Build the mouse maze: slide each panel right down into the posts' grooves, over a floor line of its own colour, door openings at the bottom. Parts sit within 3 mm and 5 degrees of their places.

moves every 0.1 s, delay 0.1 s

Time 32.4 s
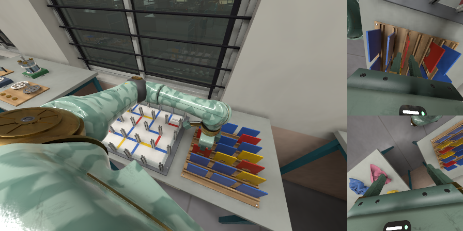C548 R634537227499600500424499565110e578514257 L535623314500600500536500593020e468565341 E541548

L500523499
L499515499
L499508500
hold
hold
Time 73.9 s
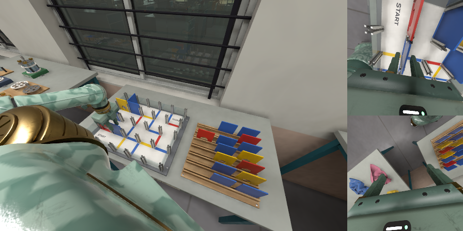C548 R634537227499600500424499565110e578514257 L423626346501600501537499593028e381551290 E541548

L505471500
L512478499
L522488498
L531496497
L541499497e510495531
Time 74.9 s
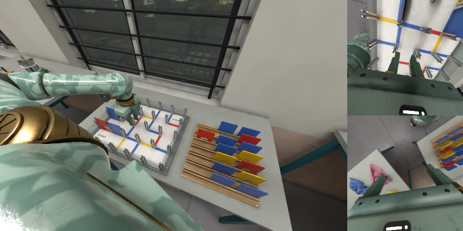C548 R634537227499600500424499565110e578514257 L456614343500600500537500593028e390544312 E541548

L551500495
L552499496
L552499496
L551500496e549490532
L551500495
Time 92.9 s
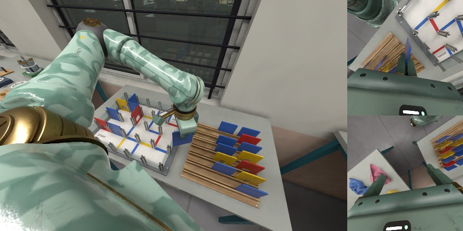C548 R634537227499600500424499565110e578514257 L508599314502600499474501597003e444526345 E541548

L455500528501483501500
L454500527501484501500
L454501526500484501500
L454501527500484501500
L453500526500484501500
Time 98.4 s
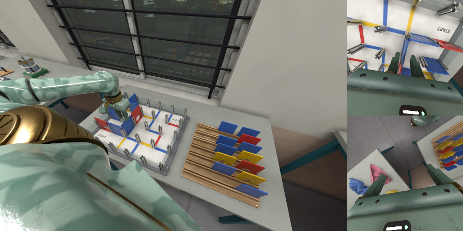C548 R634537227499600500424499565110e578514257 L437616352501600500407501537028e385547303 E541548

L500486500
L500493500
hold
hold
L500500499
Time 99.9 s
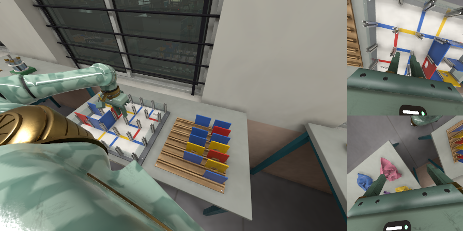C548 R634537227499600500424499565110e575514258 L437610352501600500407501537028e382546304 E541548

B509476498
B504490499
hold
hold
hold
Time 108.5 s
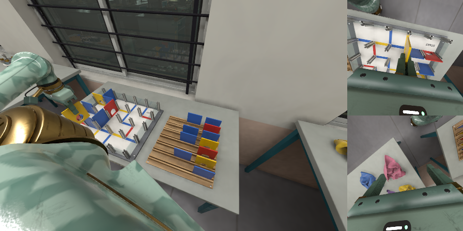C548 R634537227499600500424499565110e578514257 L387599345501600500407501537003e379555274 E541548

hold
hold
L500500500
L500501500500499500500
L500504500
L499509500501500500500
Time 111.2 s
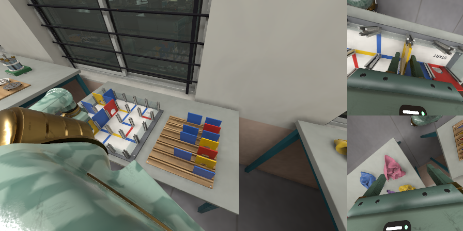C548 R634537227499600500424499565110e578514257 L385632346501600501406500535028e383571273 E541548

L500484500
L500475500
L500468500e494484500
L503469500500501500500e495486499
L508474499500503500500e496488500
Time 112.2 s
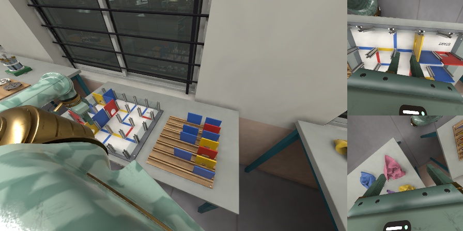C548 R634537227499600500424499565110e578514257 L400615344501600501414500552028e380560273 E541548

L554500492500514499500e501498515
L554499492500514500500e501496521
L554499493500514499500e503496527
L554500493500514499500e504494531
L554500492500514499500e507492537
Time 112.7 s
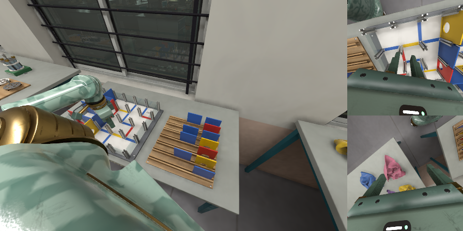C548 R634537227499600500424499565110e578514257 L428615339501600501431500572028e380559282 E541548

L553499492500514499500e512488544
L553499493500514499500e515476551
L554499493500514500500e522467559
L554500492500514500500e532469561
L554499493500514499500e540475557
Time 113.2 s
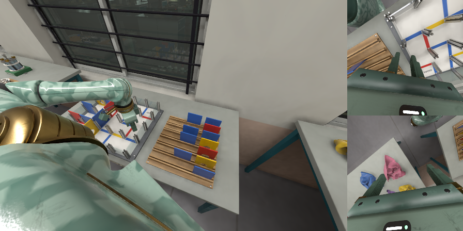C548 R634537227499600500424499565110e578514257 L457615335500600501452499588028e388549308 E541548

L554500492499514499500e546481552
L555500492500514499500e552485548
L555500493500514499500e556488542
L555499493500514499500e557492535
L555499493500515499500e559492529
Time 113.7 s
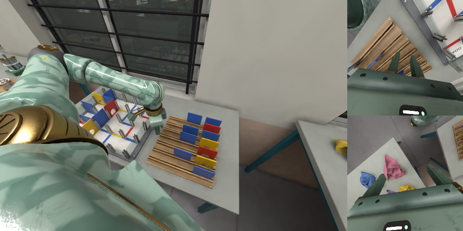C548 R634537227499600500424499565110e577514257 L486615331500600500476500597028e414538335 E541548

L555499493500515499500
L555499494500514499500
L554500493500513499500
L554499494500514499500
L555500493500514499500
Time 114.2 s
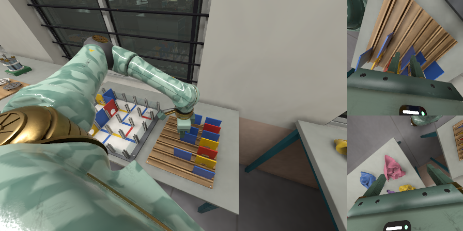C548 R634537226499600500424499565110e577514257 L514615326500600500502500600028e446535346 E541548

L556501494501514499500
L552503494501514499500
L544505495500514499500
L534505496500513499500
L523504497501510499500
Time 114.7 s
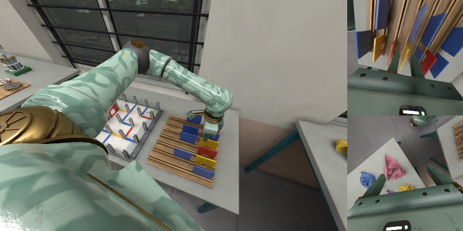C548 R634537226499600500424499565110e577514257 L540617323500600499528501596028e473538345 E541548

L513502499501506499500
hold
hold
hold
hold
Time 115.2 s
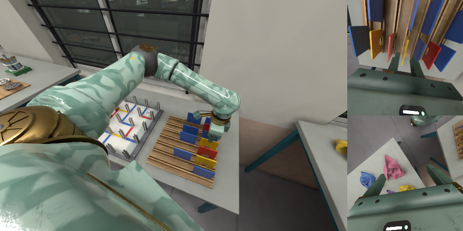C548 R634537226499600500424499565110e577514257 L545617322500600500535500594028e479540343 E541548

L501509500
L501519499500500500492
L500526499
L499527499500500500486
L499523499
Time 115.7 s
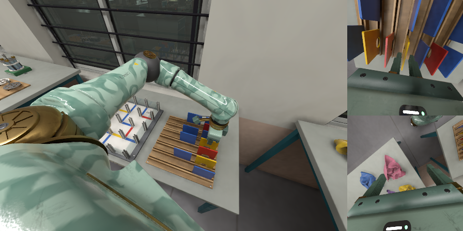C548 R634537226499600500424499565110e577514257 L545626322500600500535500594014e480544342 E541548

L499516500
L500507500
hold
L500499500
L500500500500500500486
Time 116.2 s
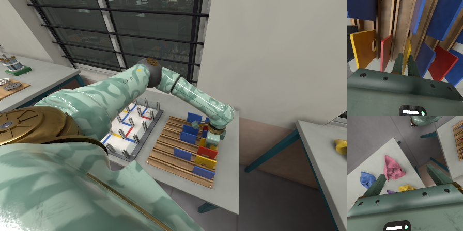C548 R634537226499600500424499565110e577514257 L545632322500600500535500594014e481549342 E541548

hold
hold
hold
L499498500
L499493500
L500486500
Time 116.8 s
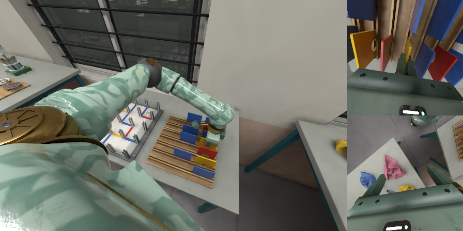C548 R634537226499600500424499565110e577514257 L545631322500600500535500594003e481549342 E541548

L500475500
L500465500
L500458500
L499456500
L495459502
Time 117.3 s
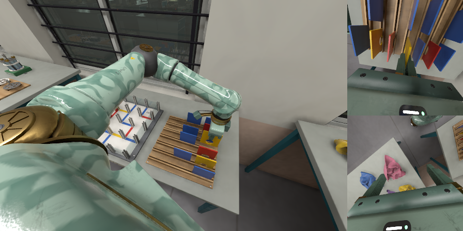C548 R634537226499600500424499565110e577514257 L545615322501600500535500594003e479540343 E541548

L489464505
L480472510
L472479516
L463488521
L456496524
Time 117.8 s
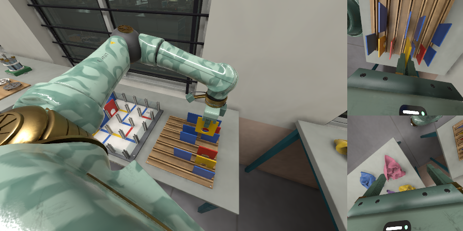C548 R634537226499600500424499565110e577514257 L535599328501600500535500594003e468530345 E541548

L452500525
L452500525
L452500525
L452500526
L453500526
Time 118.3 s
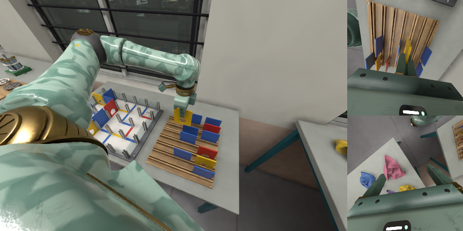C548 R634537226499600500424499565110e577514257 L510599342501600500535500594003e441531345 E541548

L453500526e455504485
L453500525
L452500525
L452500526
L453500526
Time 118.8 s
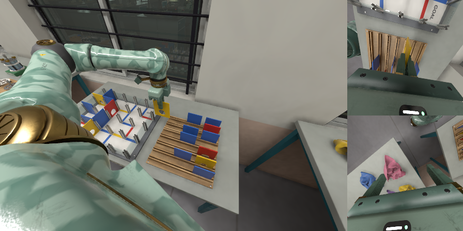C548 R634538227499600500424499565110e578514257 L485599356501600500535500594003e417536337 E541548

L453500526
L453500526
L453500525
L453499525
L454499526
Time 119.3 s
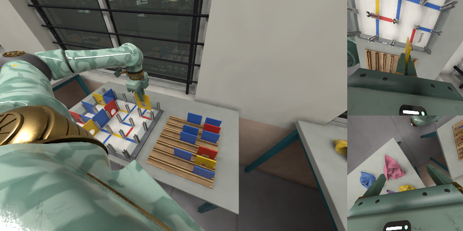C548 R634537227499600500424499565110e578514257 L460600370501600500535500594003e402539327 E541548

L453500526
L453500525
L453499526e496504495
L453499526e500503498
L454499526e502501501
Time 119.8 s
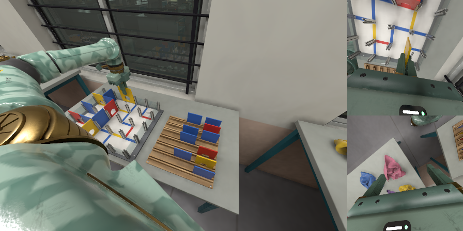C548 R634537227499600500424499565110e578514257 L434599384501600500535500594003e397540321 E541548

L460499522e504499504
L468499518
L478499513
L486499509
L493499504
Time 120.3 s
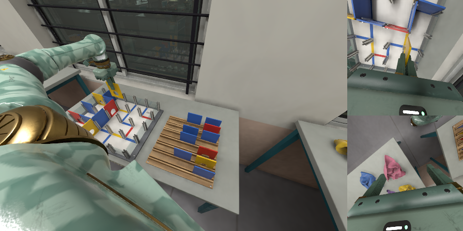C548 R634537227499600500424499565110e578514257 L416599394502600500535499594003e398540323 E541548

hold
hold
L501499500
hold
hold
L502504500
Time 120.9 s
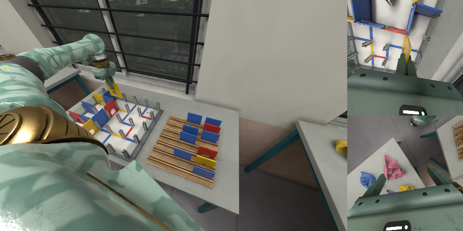C548 R634537227499600500424499565110e578514257 L415599394501600501535499594003e399540323 E541548

L503510501
L502516501
L500521500
L499522499
L499521499
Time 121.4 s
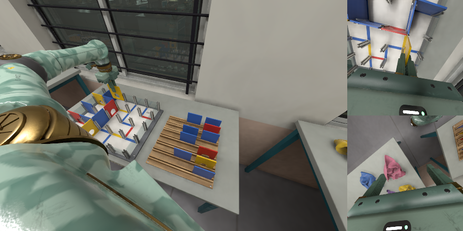C548 R634537227499600500424499565110e578514257 L416606395501600500535499594003e400540324 E541548

L500521499
L500522499
L500526499
L500529499
L499529499
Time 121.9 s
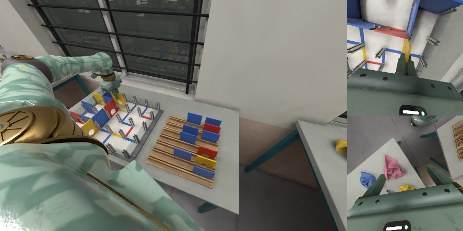C548 R634537227499600500424499565110e578514257 L416619395501600501535499594003e402542327 E541548

L499526499
L499520499
L499513499e507500507
L500506499
hold
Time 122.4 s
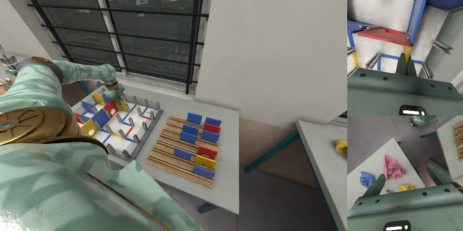C548 R634537227499600500424499565110e578514257 L416631395501600501534499594003e407544330 E541548

hold
L499502499499500500525
hold
hold
hold
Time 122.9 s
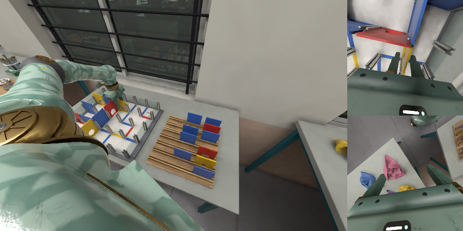C548 R634537227499600500424499565110e578514257 L416632395501600500535499594028e407543331 E541548

L500497499
L501489500
L501479500
L500471500
L500468499
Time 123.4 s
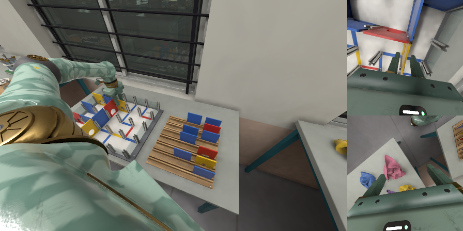C548 R634537227499600500424499565110e578514257 L416626395501600500535499594028e406542329 E541548

L505471496
L510478492
L517488485
L525496477500500500500
L534500470
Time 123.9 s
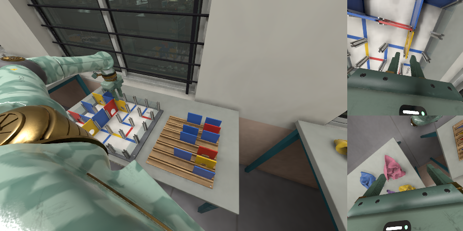C548 R634537227499600500424499565110e578514257 L423615388501600501535499594028e398541322 E541548

L539500465
L541500463
L542500463
L542500463
L542500463
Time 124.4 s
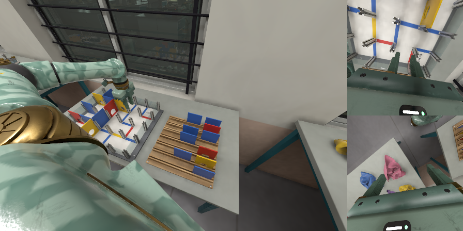C548 R634537227499600500424499565110e578514257 L442615372500600501535499594028e395542319 E541548

L543500462
L542500462
L542500462
L542500462
L542500463
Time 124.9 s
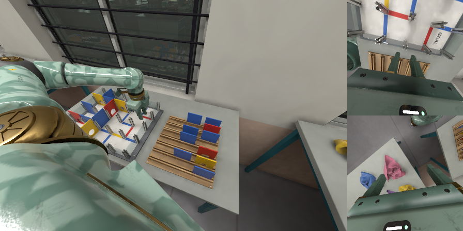C548 R634537227499600500424499565110e578514257 L465615352500600501535499594028e399541323 E541548

L542500463e528496525
L542500463e533494526
L542499463e540494527
L541500462e545496526
L541500463e550496524
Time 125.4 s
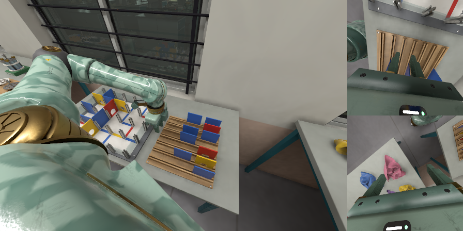C548 R634537227499600500424499565110e578514257 L487615332500600500535500594028e415539336 E541548

L542501463e557498521
L541502464e559498517
L535505468
L529506474
L521505481
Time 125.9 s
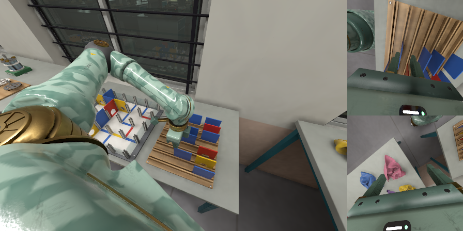C548 R634537227499600500424499565110e577514257 L508616313500600500535500594028e445538346 E541548

L513503488
L506502495
hold
hold
L500499499
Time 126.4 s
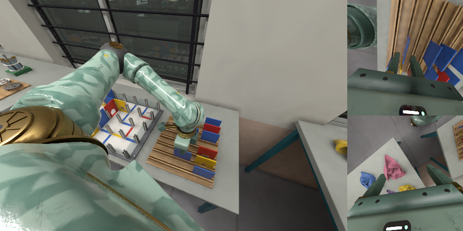C548 R634537227499600500424499565110e578514257 L513618309500600500535500594028e455539347 E541548

L500499499
L500501500
L499509501
L499519501500500500492
L499526500
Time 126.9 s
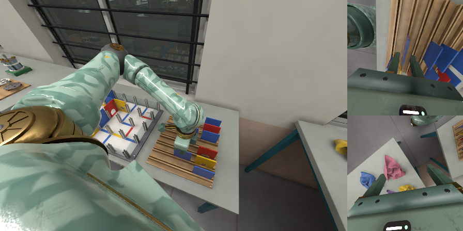C548 R634537227499600500424499565110e578514257 L513621309500600500535500594028e455541347 E541548

L499528500500500500493
L499523499
L500516499
L500508500
hold
